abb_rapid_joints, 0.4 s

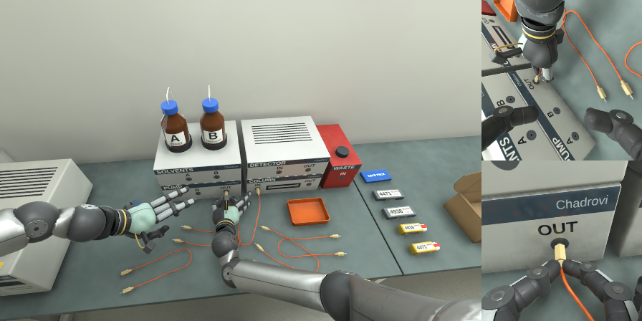R joints 22 4 -79 64 57 -36 126, 602 3 47, 92 -5 -40, -6 -100 0, 0, tips 0 -10 144, 23 89 140, 0 7 146, -23 86 142. L joints 57 71 -89 122 -27 -9 63, 458 161 183, 34 -59 -73, -36 64 -68, 41, tips 0 30 129, 23 -102 129, 0 -28 131, -23 -102 129. Torso joints 854. Base. Camera 129 -5 798, 66 -6 -75, -10 -100 0
T_ROB_R: MoveAbsJ [22.3,4.4,-78.9,64.4,57.5,-36.1,126.3], vmax, fine, tool0;
T_ROB_R: g_MoveTo 0.0;
T_ROB_R: Set_thumb [0.0,-9.6,144.2];
T_ROB_R: Set_index [23.0,88.7,139.9];
T_ROB_R: Set_middle [0.0,7.1,146.1];
T_ROB_R: Set_ring [-23.0,86.4,141.7];
T_ROB_L: MoveAbsJ [57.0,70.7,-88.9,122.3,-26.9,-9.4,63.4], vmax, fine, tool0;
T_ROB_L: g_MoveTo 40.6;
T_ROB_L: Set_thumb [0.0,30.0,129.2];
T_ROB_L: Set_index [23.0,-102.2,129.0];
T_ROB_L: Set_middle [0.0,-28.4,131.0];
T_ROB_L: Set_ring [-23.0,-102.4,129.4];
Set_torso [853.6];
Set_base [0.0,0.0,0.0];

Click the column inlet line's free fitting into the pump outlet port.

T_ROB_R: MoveAbsJ [24.0,3.3,-76.9,61.4,54.3,-35.3,128.0], vmax, fine, tool0;
T_ROB_R: Set_thumb [0.0,11.9,132.9];
T_ROB_R: Set_index [23.0,83.7,142.9];
T_ROB_R: Set_middle [0.0,-26.4,124.9];
T_ROB_R: Set_ring [-23.0,88.8,140.1];
T_ROB_L: MoveAbsJ [57.1,70.3,-88.9,121.7,-27.0,-9.1,63.5], vmax, fine, tool0;
T_ROB_L: g_MoveTo 40.8;
T_ROB_L: Set_thumb [0.0,30.6,129.7];
T_ROB_L: Set_index [23.0,-102.3,128.9];
T_ROB_L: Set_middle [0.0,-27.6,131.0];
T_ROB_L: Set_ring [-23.0,-102.1,129.2];
